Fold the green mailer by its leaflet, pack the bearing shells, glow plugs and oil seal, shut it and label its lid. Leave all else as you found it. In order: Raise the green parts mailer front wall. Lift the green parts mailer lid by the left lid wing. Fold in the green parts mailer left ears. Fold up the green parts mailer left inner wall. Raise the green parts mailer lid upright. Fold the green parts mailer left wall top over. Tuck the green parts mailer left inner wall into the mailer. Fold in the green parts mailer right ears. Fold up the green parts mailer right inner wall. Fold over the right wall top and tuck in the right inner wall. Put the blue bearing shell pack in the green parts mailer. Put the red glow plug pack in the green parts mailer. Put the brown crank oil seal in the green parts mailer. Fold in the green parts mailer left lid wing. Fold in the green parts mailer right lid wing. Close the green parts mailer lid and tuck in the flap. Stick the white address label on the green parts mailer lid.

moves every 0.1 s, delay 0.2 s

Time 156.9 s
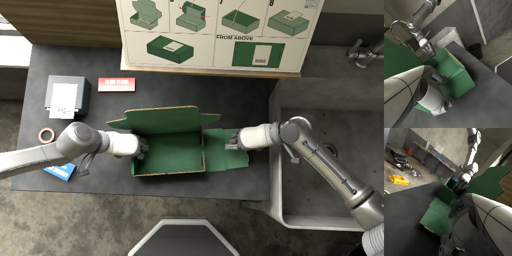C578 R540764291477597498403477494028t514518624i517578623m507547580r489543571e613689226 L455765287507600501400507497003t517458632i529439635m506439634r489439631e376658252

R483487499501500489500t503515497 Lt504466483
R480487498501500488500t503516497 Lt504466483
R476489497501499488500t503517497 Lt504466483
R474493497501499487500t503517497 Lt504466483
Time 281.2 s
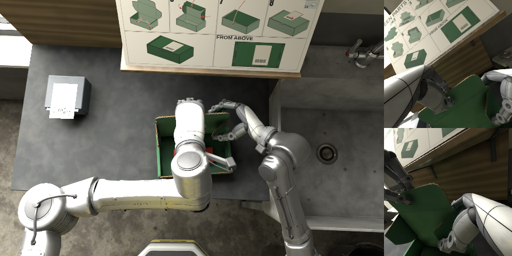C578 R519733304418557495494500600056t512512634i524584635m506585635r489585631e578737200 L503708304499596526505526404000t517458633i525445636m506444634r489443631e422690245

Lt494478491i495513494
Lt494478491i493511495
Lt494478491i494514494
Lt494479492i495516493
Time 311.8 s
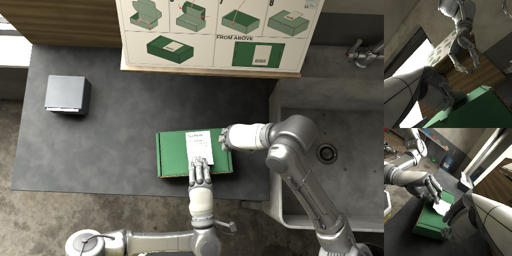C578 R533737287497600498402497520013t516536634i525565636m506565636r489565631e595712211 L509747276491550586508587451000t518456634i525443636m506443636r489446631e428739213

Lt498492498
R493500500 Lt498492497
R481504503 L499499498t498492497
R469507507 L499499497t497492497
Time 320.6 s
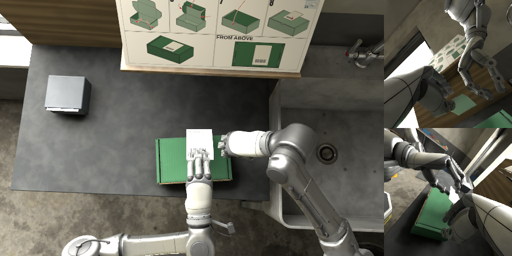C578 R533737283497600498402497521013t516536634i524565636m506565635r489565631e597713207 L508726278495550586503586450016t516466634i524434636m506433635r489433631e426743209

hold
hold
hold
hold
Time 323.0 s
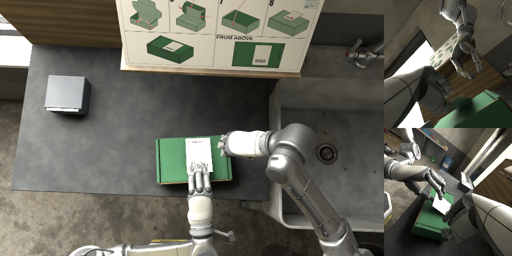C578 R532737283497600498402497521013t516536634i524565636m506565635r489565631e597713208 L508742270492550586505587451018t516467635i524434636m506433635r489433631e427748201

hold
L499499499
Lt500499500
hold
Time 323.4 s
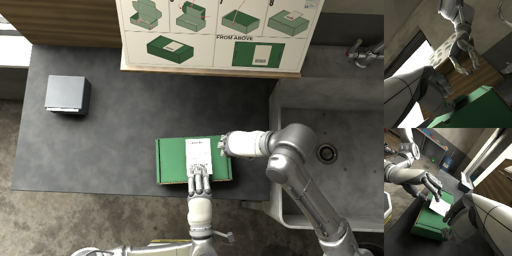C578 R532737283497600498402497521013t516536634i524565636m506565635r489565631e597713208 L508745269492550586505587450017t516467634i524434636m506433635r489433631e427749200

R498499499
R489502501
R476505504
R463508507
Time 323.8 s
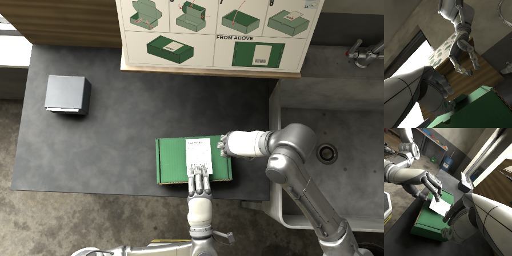C578 R532737283497600498402497521013t516536634i524565636m506565635r489565631e597713208 L508745269492550586504587450017t516466634i524434636m506433635r489433631e427749200

R456510509
R455512509 Lt500501500
R459513508
R472515505
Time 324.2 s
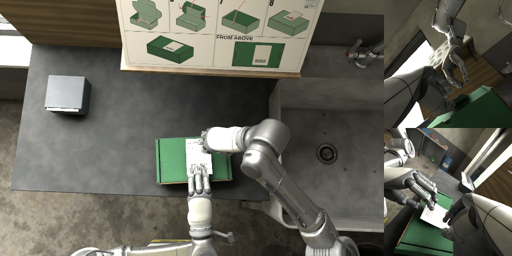C578 R516741286497600497402497521013t516536634i524565636m506565635r489565631e588715214 L508745269492550586505587450017t516466634i524434636m506433635r489433631e427749200

R487517501
R496514499501501500500
R499508499
R499505499
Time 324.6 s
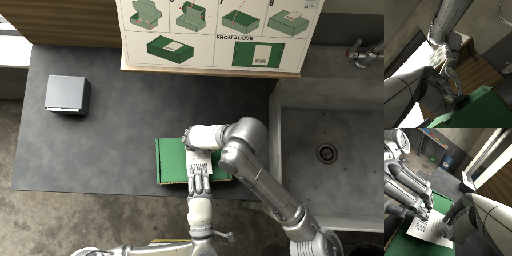C578 R507748289497600498402497521013t516536634i524565636m506565635r489565631e580719217 L508745269492550586504587450017t516467634i524434636m506433635r489433631e427749200

R499507499
R499509499
R499511499 Lt500499501
hold
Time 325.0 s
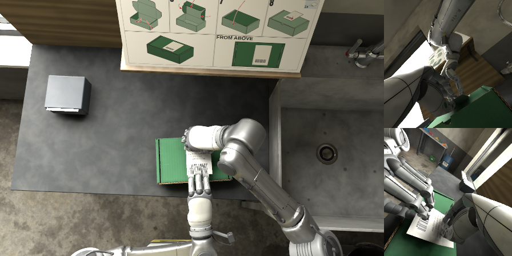C578 R507749289497600498402497521013t516536634i524565636m506565635r489565631e580719217 L508745269492550586504587450018t516467634i524434636m506433635r489433631e427749200

Rm500501501
Rt500501501
Ri501500500 Lt500500499
Rm500502501
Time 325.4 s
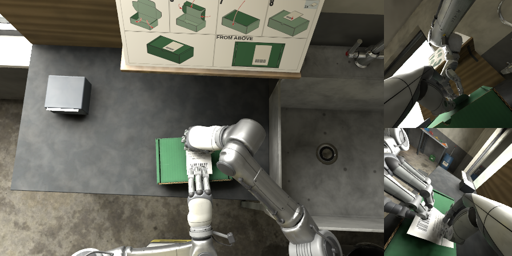C578 R507749289497600499402498521013t516536634i524565636m506564635r489565631e579719217 L508745269492550586504587450017t516466635i524434636m506433635r489433631e427749200

L499499501494500499500
L499498502486500499500
L499497503482499499500
L499497503481499499500
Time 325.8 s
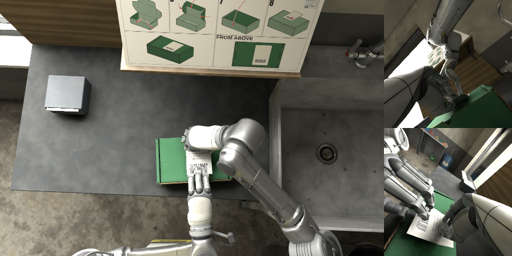C578 R507749289498600498402498522012t516536634i525565636m506565635r489565631e579719217 L508745269492555583505583445017t516466634i524434636m506433635r489433631e427749200

L499498502482500499500e510499499
Rt500499500 L499498502483500498500e507495506
L499497502483500498500e506491513
L499497501484500499500t500501500e505489516
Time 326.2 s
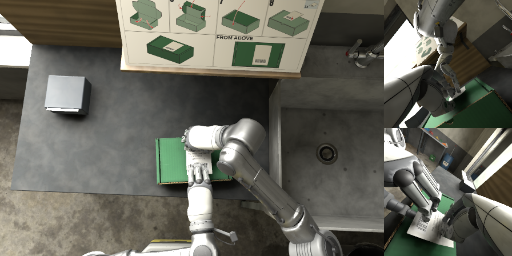C578 R507749289498600498402498521012t516537634i525565636m506565635r489565631e579719217 L508745270492575565506566425016t516466634i524434636m506433635r489433631e431749198

L500498500489500500500t500500501e502491514
Rm500502502 L500499499t500499500e499493511
L499500497499500500500t500499500e498497506
L499499497
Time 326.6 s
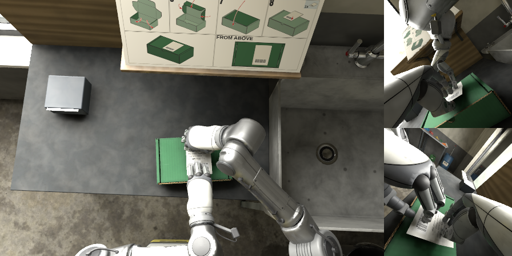C578 R507749289498600499402498521013t516536634i525565636m506565635r489565631e579719217 L508745269493586550507550414017t516467635i524434636m506433635r489433631e433746203

Rt500500501
hold
Rm501503502
hold
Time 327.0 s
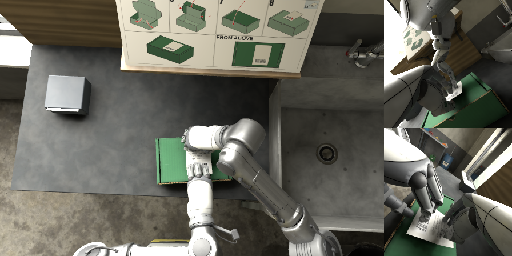C578 R507749289498600499402498521013t516536634i525565636m506564635r489565631e579719217 L508745268493586550507550414016t516466634i524434636m506433635r489433631e433745205

hold
hold
hold
Rm500503502 L499501501
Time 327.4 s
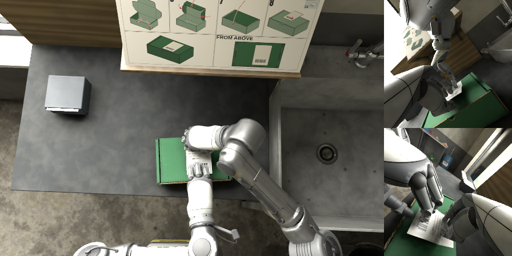C578 R507749289498600499402498522012t516536635i525565636m507565635r489565631e579719217 L508745268493586550507550414016t516466634i524434636m506433635r489433631e433745205

hold
Rm500504501
hold
Rt500499500
R499508498 L499497498
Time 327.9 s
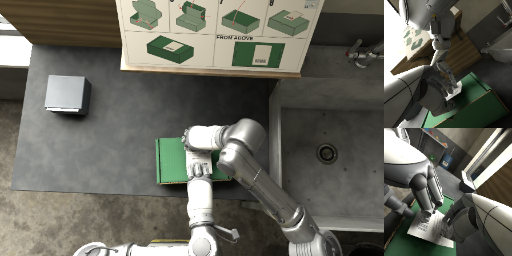C578 R507749289498600499402498522012t516536635i525565636m507565635r489565631e579719217 L508745269493586550507550414016t516466634i524434636m506433635r489433631e433745205

R499498496m500503502 L499490493
R500490489 L496484486
R501487476 L490481476
R501489465m500498499 L481480469
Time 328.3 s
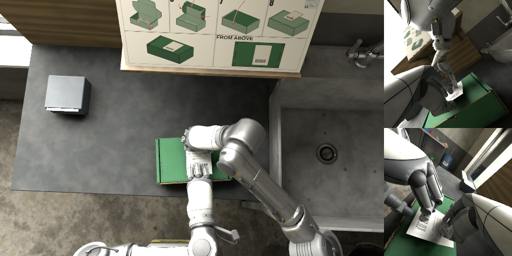C578 R507749289498600498402498521013t516536634i525565636m507566635r489565631e580719217 L508744268493587550507550414016t516466634i524434636m506433635r489433631e433745204

R501495464 L471482468e482506494
R501502473t500501500m500497499 L462486473e473506494
R500510486 L455490481e467506493
R499513495 L451493486e463506492
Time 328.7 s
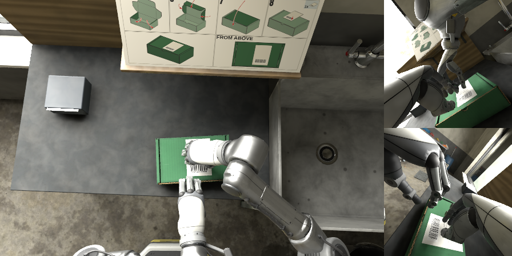C578 R507745277497600499402497522014t516535635i525565636m507567636r489565631e586722211 L501736256494586550507550414016t516466634i524434636m506433635r489433631e429747202

R499510498 L451493488e462504492
R499506499 L455493488e466505488
R500505499 L463494490e477510478
R500506499 L472496493e488512474
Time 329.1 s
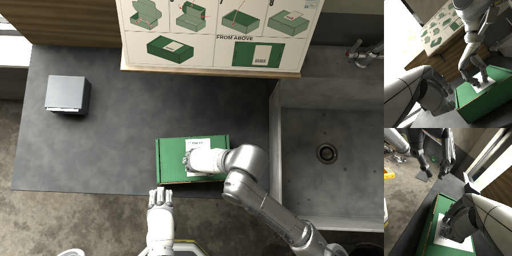C578 R507750273497600498402497522012t516536635i525565636m507565636r489565631e587724207 L481732250494586550506550414016t516466634i524434636m506433635r489433631e414750199

Rt500499500 L485498496e496508484
hold
Rm500501500
hold
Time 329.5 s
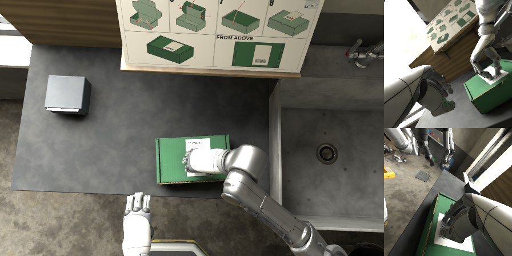C578 R507750273497600499402497521012t516536634i525565636m507565635r489565631e587724207 L469730247494587550507550414016t516466634i524434636m506433635r489433631e407754190

hold
Rm499500500
hold
R500505497
R500505494
R500504491t500498501m500500501
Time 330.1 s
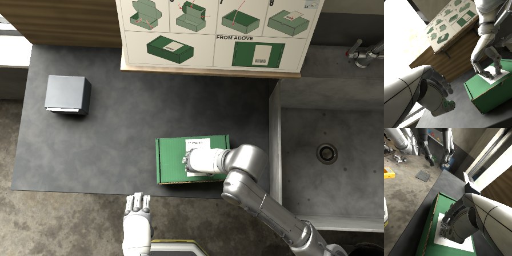C578 R507750273497600498402498521012t516537634i525565636m506565635r489565631e587724207 L469731247493586550507550414016t516466634i524434636m506433635r489433631e407754190

R500504489
Rt499497501m501501501
R499504495
Rt499496501
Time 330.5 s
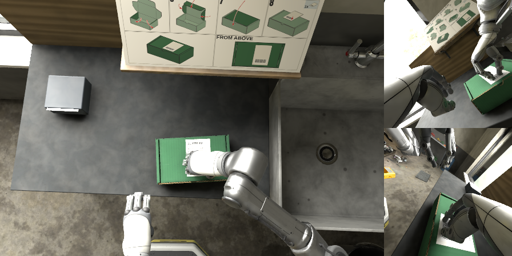C578 R508750271497600499402498521011t516538634i525565636m506564635r489565631e588725206 L469731247493587550507550414016t516466634i524434636m506433635r489433631e407754190

hold
R500504498t499495501
R500504501m500502501
R499504506
R499503512
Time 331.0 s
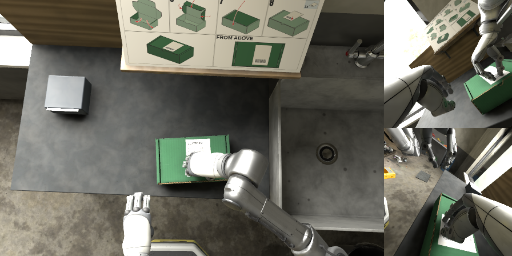C578 R507750271497600499402497521011t516537634i525565636m507564635r489565631e588725205 L469731247493586550507550414016t516466634i524434636m506433635r489433631e407754190

R499504516t499495501m500503501
R499504518
R499504518
R499504517
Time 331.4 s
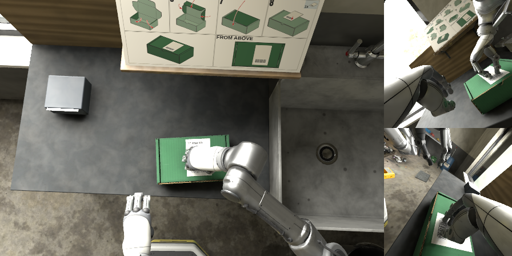C578 R507750276497600498402498521013t516535634i525565636m507565635r489565631e586724208 L469731247493586550507550414016t516466634i524434636m506433635r489433631e407754190

R499504517
R499504517t500498501
R499504517
R499505517
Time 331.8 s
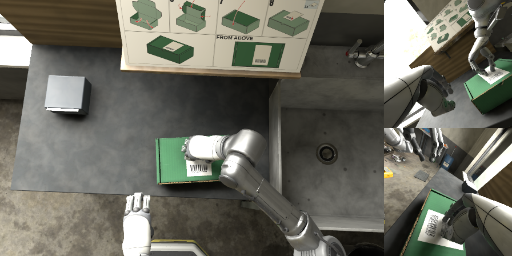C578 R507749283497600498402498522014t516535634i525565636m507566635r489565631e583721213 L469731247493586550507550414016t516466634i524434636m506433635r489433631e407754190

R499505517t500498500
R499506512m500501501
R500507505
hold
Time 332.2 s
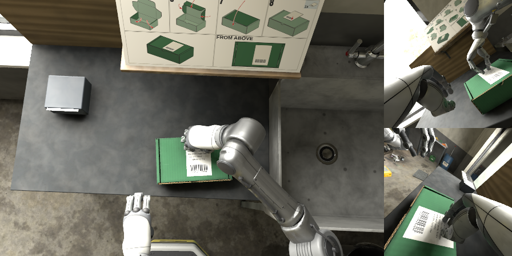C578 R506749290497600498402498522013t516536634i525565636m507565635r489565631e579719217 L469731247493586550507550414016t516466634i524434636m506433635r489433631e407754190

Rt500498501
hold
Rt500499501m500502502
hold
R501498500
R502486499
R512476493
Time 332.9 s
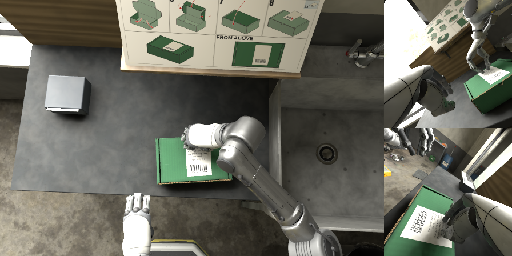C578 R506749290497600498402498521013t516536634i525565636m507565635r489565631e579718218 L469731247493586550507550414016t516466634i524434636m506433635r489433631e407754190

R525473484t500501500m500499499e520493492
R535477477
R540482475
R542485475
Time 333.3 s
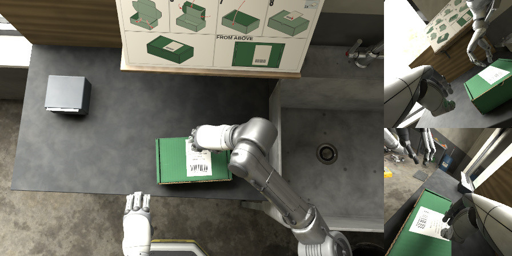C578 R512742288497600498402497522015t516535635i525565636m507567637r489565631e584716216 L469731248493587550507550414016t516466634i524434636m506433635r489433631e407754190

R542486475
R541486475
R539486476
R534488479
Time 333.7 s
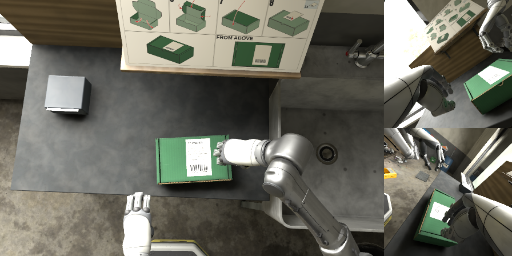C578 R531734276497600499402497522014t516535635i525565636m507566636r489565631e599714205 L469731247493587550507550414016t516466634i524434636m506433635r489433631e407754190

R528490483
R517494489
R506497495
hold
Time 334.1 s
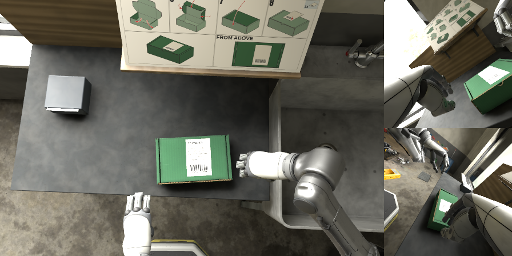C578 R544730268497600499402497522014t516535635i525565636m507566636r489565631e609710195 L469731247493587550507550414016t516466634i524434636m506433635r489433631e407754190

hold
R502497498 L496498498t500501500i500499500r500499500e501502496
R506496497t500497500i500504500m500503500r500504500 L493496497t499504500i500495500m500496500r500496500e501504492
R508495497t499494500i500507500m500507500r500507500 L491495496t499508500i500492500m500492500r500492500e501504490
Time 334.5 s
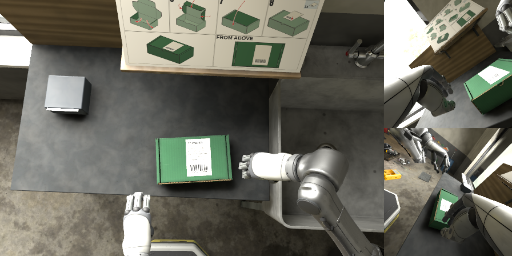C578 R546729267497600498402497521014t516535635i525565636m507566636r489565631e610709194 L469731247493587550507550414016t516466634i524434636m506433635r489432631e407754190

R509494497t499491500i499510500m500510500r500510500 L489494496t498510500i500489500m500490501r500490500e500504491
R511493497t498489499i500511500m500511500r500511500 L487494495t498511500i500489500m500489501r500489500e497503493
R512493497t498489499i500511500m500511500r500511500 L487494495t498511500i500489500m500489500r500489500e499504491
R511493497t498489500i500510500m500510500r500511500 L488494495e502505488
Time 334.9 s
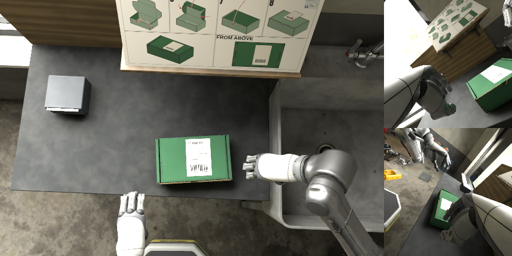C578 R550727266497600498402497521029t515529635i525573636m507574636r489574631e612707192 L465728246494587550506550414034t514474634i524424636m506424635r489423631e407756186

R509494497t499493500i500507500r500507500 L489494496i500496500e502504490
R507495497 L491495497e500502495
R505496498 L493497497
L496498498
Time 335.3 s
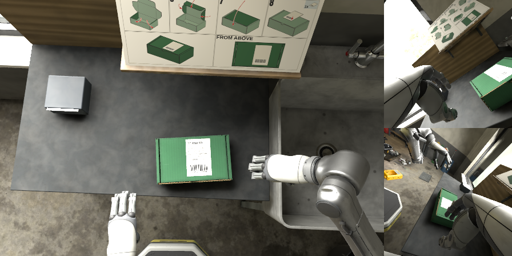C578 R555725265497600498402497521052t513517634i525585636m507585636r489586631e614705190 L461726245494587550506550414052t513483634i524415636m506415635r489414631e407757182

R500499499
hold
hold
hold
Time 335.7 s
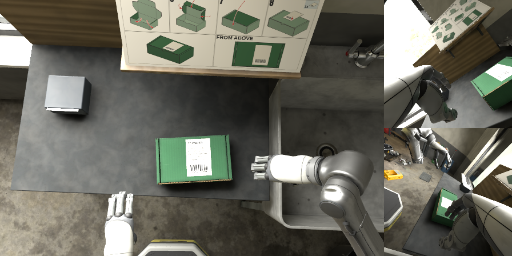C578 R556724265497600498402497521053t513516634i525586636m507585636r489586631e615704189 L460726244493587550507550414052t513483634i524415636m506415635r489414631e407758181

hold
L499499498
hold
hold
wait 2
